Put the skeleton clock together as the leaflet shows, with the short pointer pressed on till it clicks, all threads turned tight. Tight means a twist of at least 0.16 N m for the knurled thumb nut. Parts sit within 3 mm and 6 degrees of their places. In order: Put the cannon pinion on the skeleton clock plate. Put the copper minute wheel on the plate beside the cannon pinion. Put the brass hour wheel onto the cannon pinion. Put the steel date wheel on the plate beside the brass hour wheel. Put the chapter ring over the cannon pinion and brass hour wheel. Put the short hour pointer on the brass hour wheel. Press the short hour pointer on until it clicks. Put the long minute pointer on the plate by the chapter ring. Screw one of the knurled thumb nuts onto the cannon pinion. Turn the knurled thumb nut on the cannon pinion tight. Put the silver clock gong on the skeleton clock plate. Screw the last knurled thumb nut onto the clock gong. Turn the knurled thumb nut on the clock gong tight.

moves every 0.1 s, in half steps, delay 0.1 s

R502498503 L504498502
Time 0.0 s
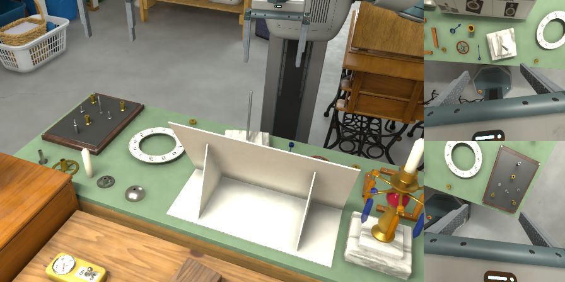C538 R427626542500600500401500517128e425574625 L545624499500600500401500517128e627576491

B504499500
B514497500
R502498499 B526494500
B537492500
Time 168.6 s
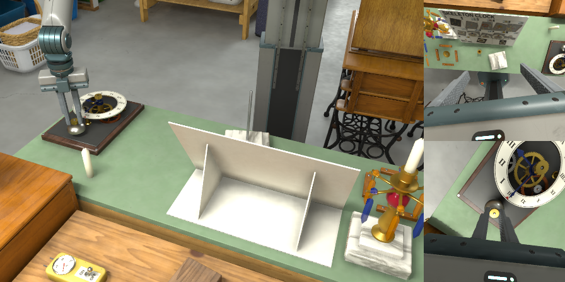C538 R399680506501600501598499520023e410556569 L531566465500600500401500517128e614517457

R499496503498408501500
R499496503498374501500
R501498502501366502500
R501498502501366502500
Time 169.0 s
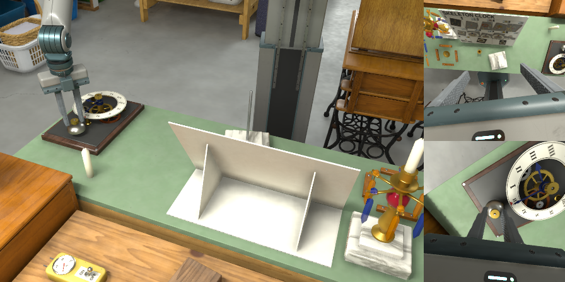C538 R399680506500600500580500560034e410555569 L531566465500600500401500517128e614517457

R503498501500368500500e501502487
R504498502500368500500
R503496501500368500500
R504496502500366500500
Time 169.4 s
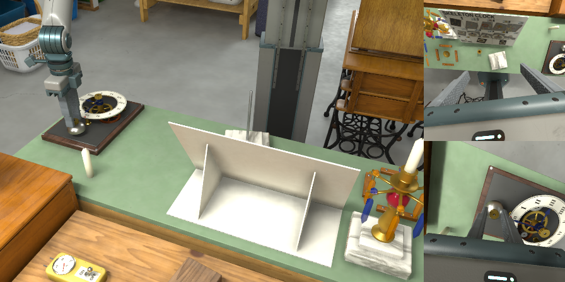C538 R399680506500600500510500600034e410555569 L531566465500600500401500517128e614517457

R503496501500366500500
R502498503500366500500
R501498502500368500500e501500494
R502496503500368500500
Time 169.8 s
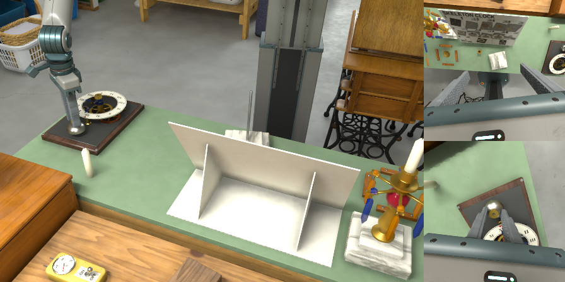C538 R399680506500600500432500574034e410555569 L531566465500600500401500517128e614517457

R503496501500368500500
R503496501500366500500
R503498501500366500500e502500489
R501498502498366501500
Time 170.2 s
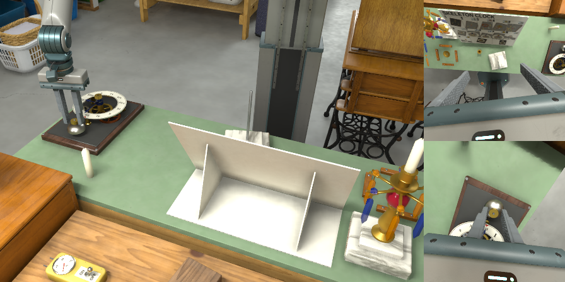C538 R399680506500600500400500500034e410555569 L531566465500600500401500517128e614517457

R501496502498368501500
R502496503498368501500
R504496502500368500500
R504498502500366500500e501502487
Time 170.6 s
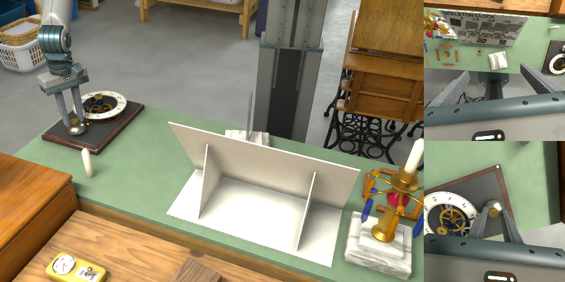C538 R399680506501600500433500426034e410555569 L531566465500600500401500517128e614517457

R503498501500366500500
R503496501498366501500
R503496501498368501500
R502496503500368500500
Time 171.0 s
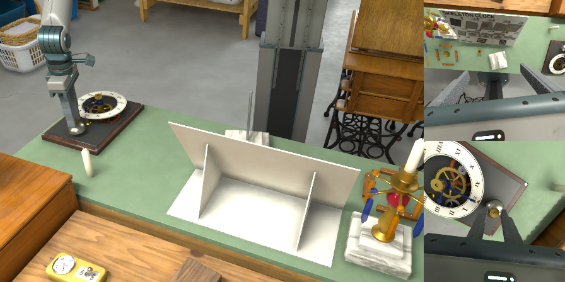C538 R399680506501600500510500400034e410555569 L531566465500600500401500517128e614517457

R502498503500368500500
R501498502500366500500e502502492
R501498502500382500484
R503496501500460500500
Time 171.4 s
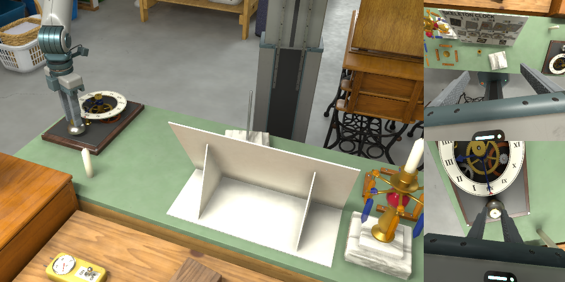C538 R399680506501600501580500440034e410555569 L531566465500600500401500517128e614517457

R499496503500548500500
R499496503500608500500
R499496503501628502494e501500494
R499496503501634502500
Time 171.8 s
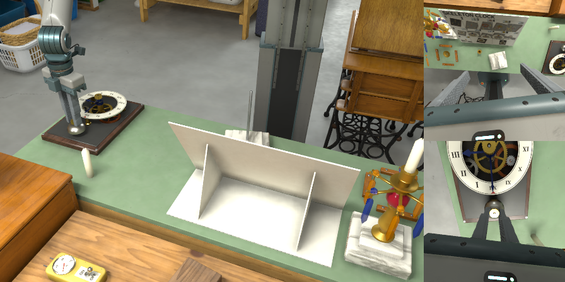C538 R399680506501600500577499436023e410556569 L532566465500600500401500517128e614517457

R499496503501634502500
R501496502501636502500e501500494
R501496502501636502500
R501496502501636502500
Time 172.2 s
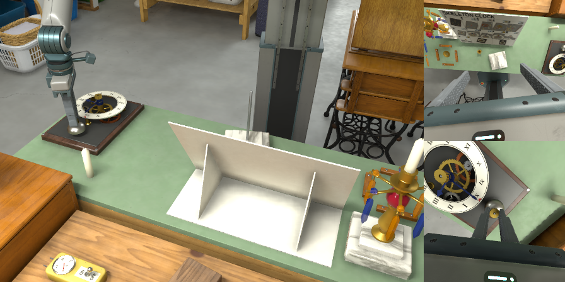C538 R399680506501600500504500400023e410555569 L531566465500600500401500517128e614517457

R501496502501634502500
R501496502500632500500e501500494
R501496502500632500500
R500496500500632500500
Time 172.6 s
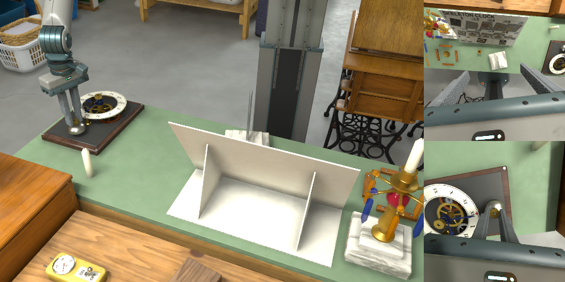C538 R399680506500600499422500438023e410555569 L531566465500600500401500517128e614517457

R500496500500634500500
R500496500500634500500e501500490
R498496501500634500500
R498496501500634500500
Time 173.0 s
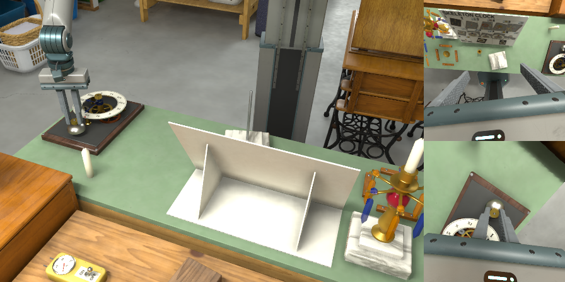C538 R399680506500600499400500506023e410555569 L532566465500600500401500517128e614517457

R498496501500634500500
R498496501500634500500
R498496501500632500500e502500492
R498496501501632502500
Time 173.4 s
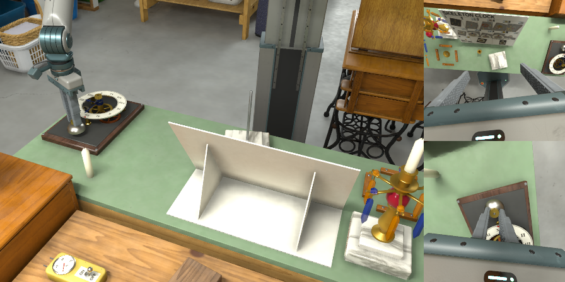C538 R399680506500600500446500584023e410555569 L531566465500600500401500517128e614517457

R498496501499634503500
R498496501499634503500
R497496502501634502500
R497496502501634502500e501502487
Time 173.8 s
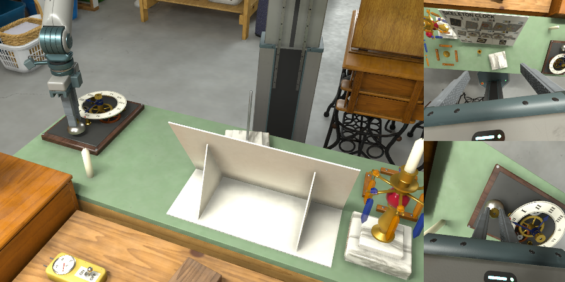C538 R399680506500600500515500599023e410555569 L531566465500600500401500517128e614517457

R498496504501634502500
R498496504501632502500
R498496504501626502500
R498496504501588502500
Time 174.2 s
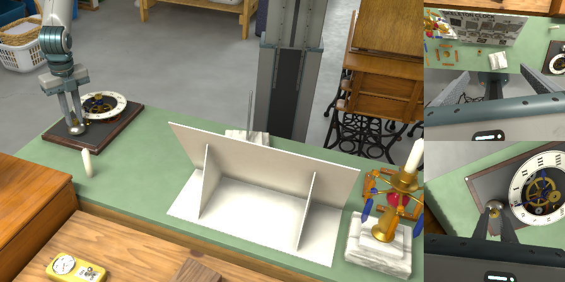C538 R399680506500600500583499555023e410555569 L531566465500600500401500517128e614517457

hold
hold
hold
hold
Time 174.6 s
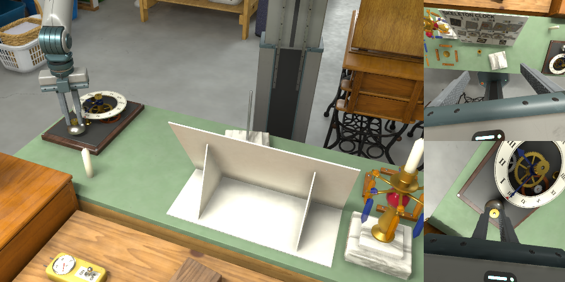C538 R399680506500600500598500520023e410556569 L531566465500600500401500517128e614517457

R501498502500500500500
hold
hold
hold
R501498502500500500500
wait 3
R499496503501454502512
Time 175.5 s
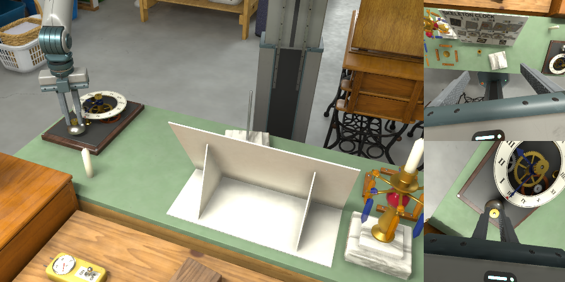C538 R399680506501600500598499519023e410556569 L531566465500600500401500517128e614517457

R499496503501408502500
R499496503500378500500
R502498503500372500500
R502496503500372500500e501500490
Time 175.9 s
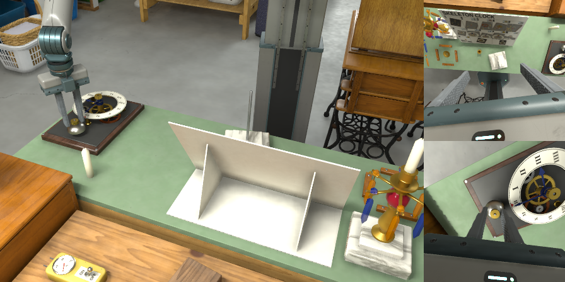C538 R398680506500600501575500567035e410556569 L531566465500600500401500517128e614517457

R504498502500372500500
R503496501500372500500
R503498501500372500500
R503496501500372500500
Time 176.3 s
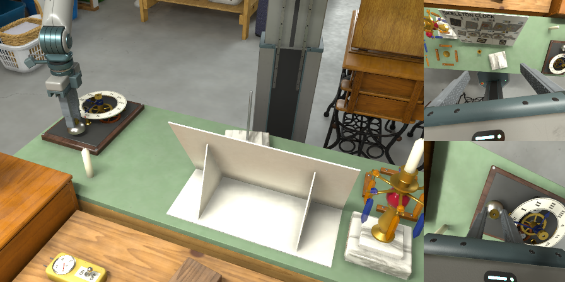C538 R399680506500600500504500600035e410555569 L531566465500600500401500517128e614517457

R501496502500374500500
R502496503500374500500e501500490
R502498503500372500500
R503498501500372500500
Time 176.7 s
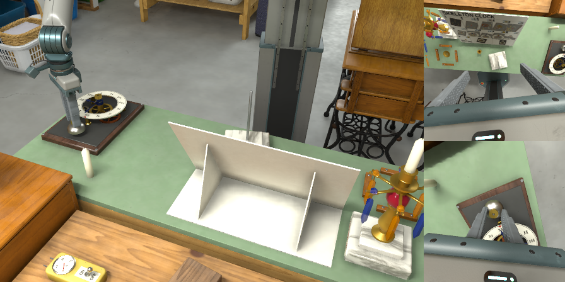C538 R399680506500600500432500573035e410556569 L531566465500600500401500517128e614517457

R503498501500372500500
R503496501500372500500
R504496502500372500500
R502496503500372500500e501500490
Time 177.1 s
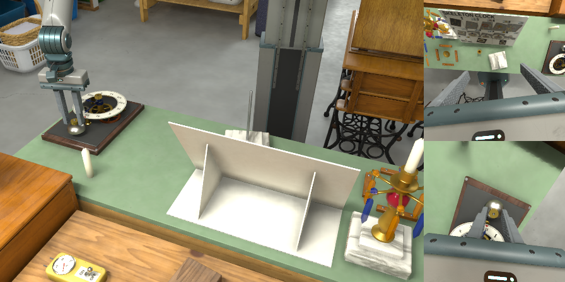C538 R399680506500600500400500501035e410556569 L531566465500600500401500517128e614517457

R502498503498372501500
R503496501498372501500
R503496501498372501500
R501496502500372500500
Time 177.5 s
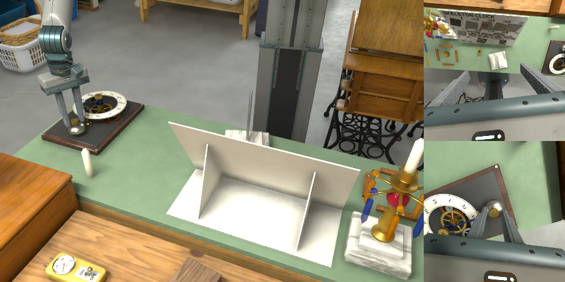C538 R399680506500600500429500429035e410555569 L531566465500600500401500517128e614517457

R501498502500372500500
R501498502500372500500e502502492
R504498502500372500500
R503496501498372501500
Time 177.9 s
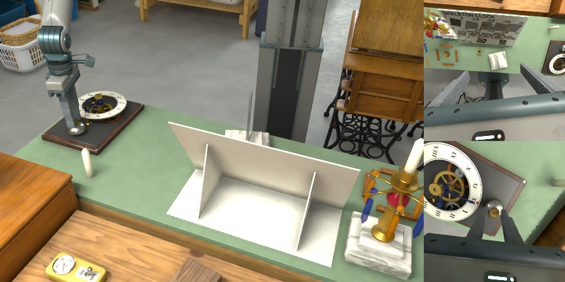C538 R399680506501600500502500400035e410556569 L531566465500600500401500517128e614517457

R503496501498386501483
R501496502500458500500
R502498503500540500500e501500490
R502498503500598500500
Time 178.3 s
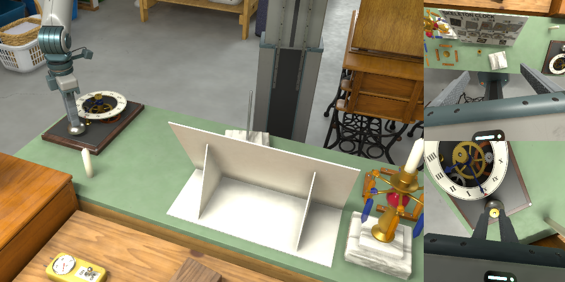C538 R399680506501600500550500414023e410556569 L531566465500600500401500517128e614517457

R502498503500616500500
R502498503500620500494
R501498502500618500500
R501498502500618500500
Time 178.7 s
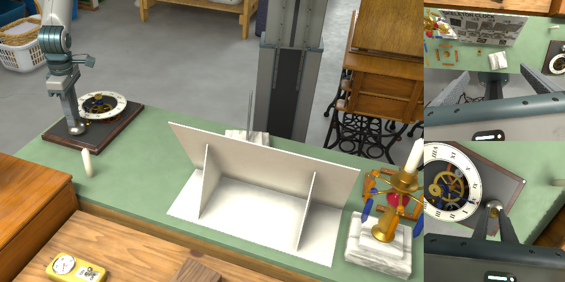C538 R399680506501600499473500404023e410556570 L531566465500600500401500517128e614517457

R503498501500618500500e501500487
R503498501500620500500
R502498499500620500500
R500498500500620500500
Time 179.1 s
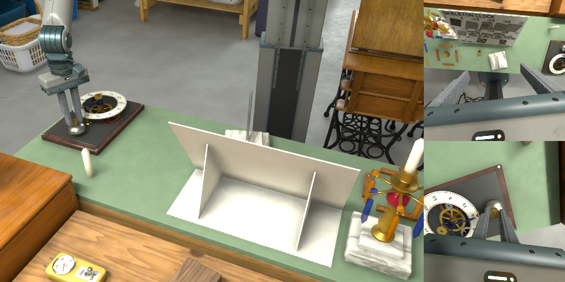C538 R399680506500600499415500447023e410555569 L531566465500600500401500517128e614517457

R500498500500618500500
R500498500500618500500
R500498500500618500500
R499498498500620500500e502502492
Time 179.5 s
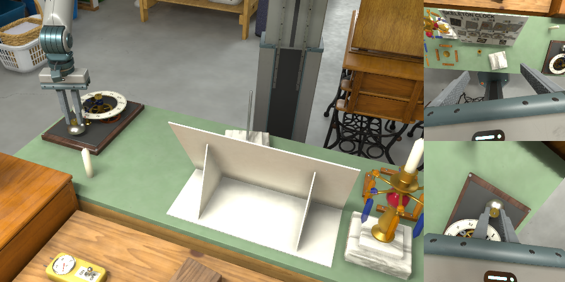C538 R399680506500600500400500509023e410556570 L532566465500600500401500517128e614517457

R499498498500620500500
R497498499500620500500
R497498499498616501490
R497498499499602503500
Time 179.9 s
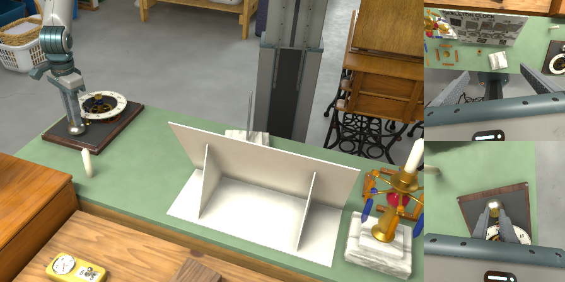C538 R399680506500600500440500580023e410556569 L532566465500600500401500517128e614517457

R497498499499584503500e501500490
R496498501499572503500
R496498501498568501500
R497498502498568501500
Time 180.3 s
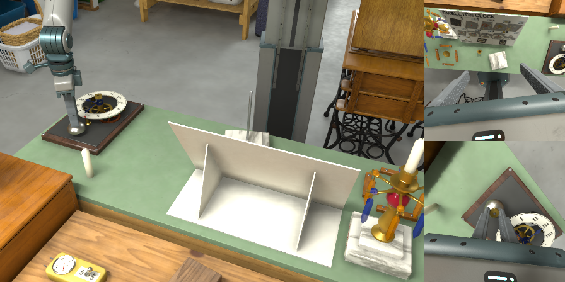C538 R399680506500600500480500598023e410556569 L532566465500600500401500517128e614517457

R497498502501568502500
R498498501501568502500
R499498503501566502500
R501498502498552501500
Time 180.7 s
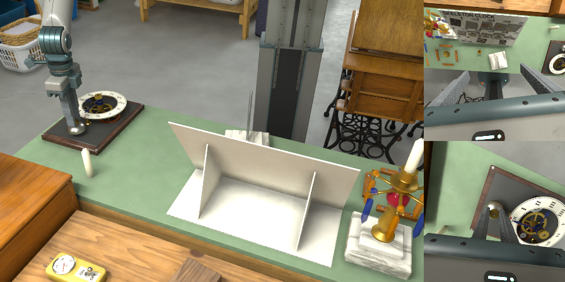C538 R399680506500600501521499598023e410556569 L531566465500600500401500517128e614517457

R503498501498538501500
R503498501500528500500
R503498501500526500500
R503498501500526500500
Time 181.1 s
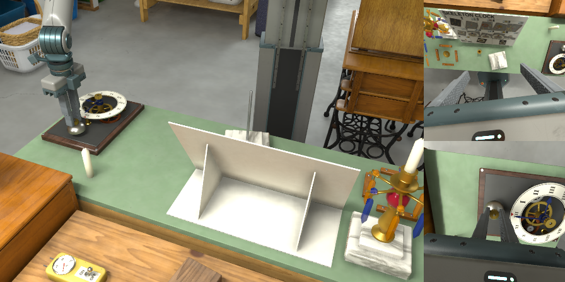C538 R398680506500600501543500590023e410556569 L531566465500600500401500517128e614517457

R503498501500524500500
R503498501500524500500e502498492
R503498501500524500500
R503498501498524501500
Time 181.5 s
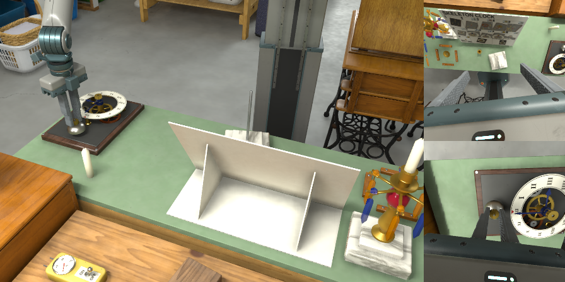C538 R399680506500600501555499583023e410556569 L531566465500600500401500517128e614517457

R503496501498524501500
R503496501500524500500
R501496502500522500500
hold
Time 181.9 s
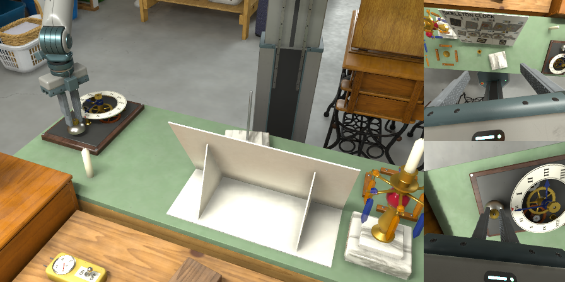C538 R399680506500600501567500574023e410556569 L531566465500600500401500517128e614517457

R502496499500508500500
hold
hold
hold
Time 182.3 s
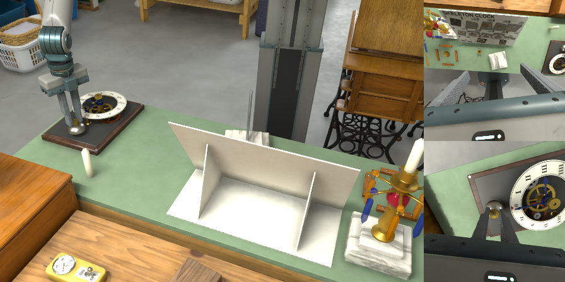C538 R399680506500600501570499571022e410556569 L531566465500600500401500517128e614517457

R502496499498500501513
hold
hold
R502498503
hold
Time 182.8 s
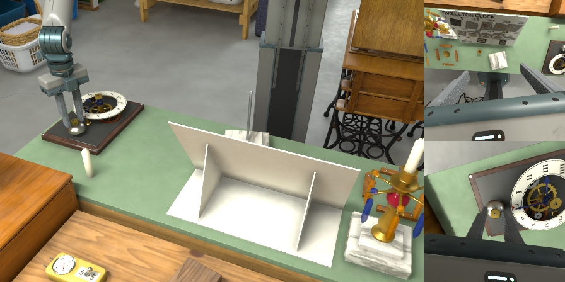C538 R399680506500600500570500571035e410556569 L531566465500600500401500517128e614517457

hold
hold
hold
R506496501
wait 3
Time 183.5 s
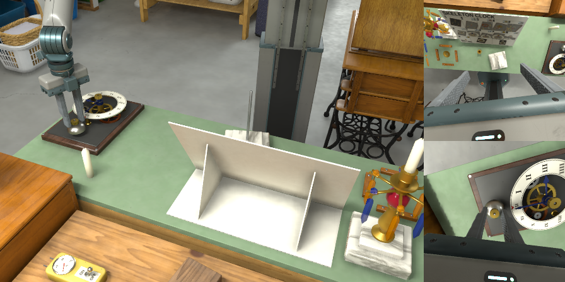C538 R399680506500600500570500571035e410556569 L531566465500600500401500517128e614517457

R504476502
R505452504
R514420510
R525402517500500500535
R537396524
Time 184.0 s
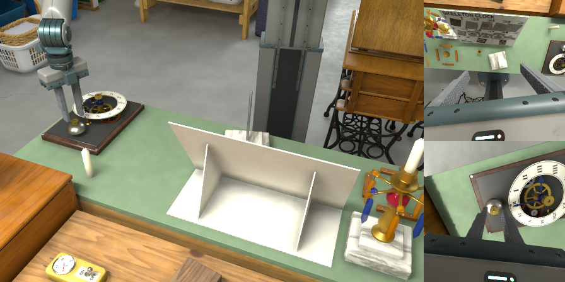C538 R400671507500600500570500571036e409550576 L531566465500600500401500517128e614517457

R541404526
R534424523
R525444517
R515468509
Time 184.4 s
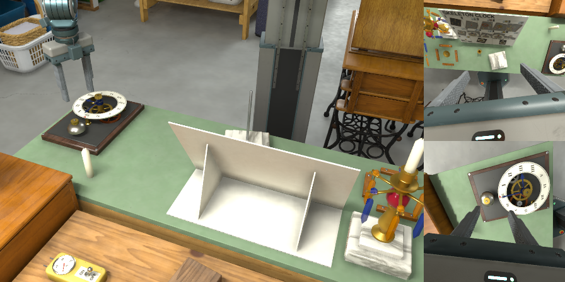C538 R406655511499600500570501571070e408545586 L532566465500600500401500517128e614517457

hold
hold
hold
hold
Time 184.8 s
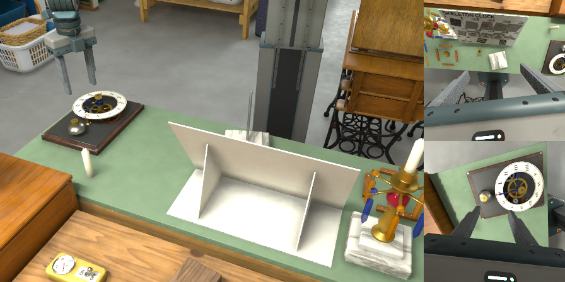C538 R407653511500600500570500571070e408544587 L531566465500600500401500517128e614517457

hold
hold
hold
hold
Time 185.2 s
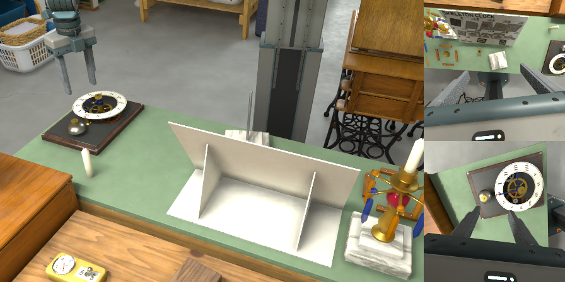C538 R407653512500600500570500571070e408544587 L531566465500600500401500517128e614517457

hold
hold
hold
hold
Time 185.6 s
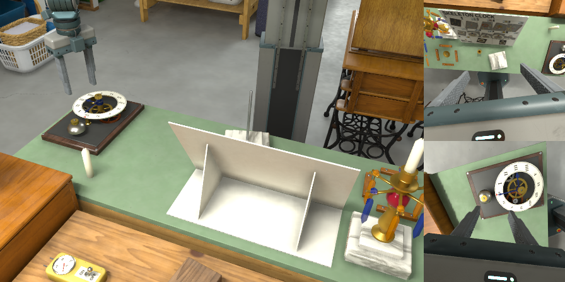C538 R407653512500600500570500571070e408545587 L531566465500600500401500517128e614517457

done
